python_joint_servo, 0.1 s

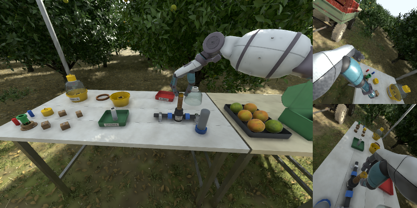R joints 141 47 -93 90 118 -66 -33, 800 -152 180, 0 -1 -100, 29 96 -1, 26, tips 22 34 153, 34 81 155, 9 80 154. L joints 14 74 56 140 38 -106 141, 550 590 296, 88 11 -46, 19 -97 14, 119, tips 21 14 152, 30 -130 154, 6 -130 154. Torso joints 268. Base. Head -1 30. Camera 272 -3 421, 86 -2 -51, -3 -100 0
right.servo_j([2.456, 0.822, -1.616, 1.566, 2.064, -1.157, -0.574])
right.gripper.move(0.026)
right.move_thumb(0.022, 0.034, 0.153)
right.move_index(0.034, 0.081, 0.155)
right.move_middle(0.009, 0.080, 0.154)
left.servo_j([0.246, 1.287, 0.985, 2.444, 0.665, -1.851, 2.462])
left.gripper.move(0.119)
left.move_thumb(0.021, 0.014, 0.152)
left.move_index(0.030, -0.130, 0.154)
left.move_middle(0.006, -0.130, 0.154)
torso.move(0.268)
base.move(0.000, 0.000, 0.000)
head.move(-0.025, 0.530)

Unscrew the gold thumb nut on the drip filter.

right.servo_j([2.542, 0.868, -1.714, 1.700, 1.855, -1.010, -0.115])
right.gripper.move(0.034)
right.move_thumb(0.022, 0.030, 0.153)
right.move_index(0.034, 0.085, 0.155)
right.move_middle(0.009, 0.084, 0.155)
left.servo_j([0.246, 1.290, 0.985, 2.442, 0.666, -1.852, 2.464])
head.move(-0.022, 0.529)
